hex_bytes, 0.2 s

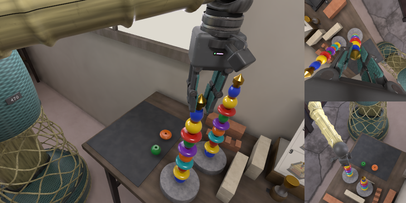R 114 222 296, -1 100 0, -100 -1 4, 25. Camera 605, 2 61 79, 100 -3 0

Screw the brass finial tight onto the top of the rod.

8027FD8017FB814CEDFFF
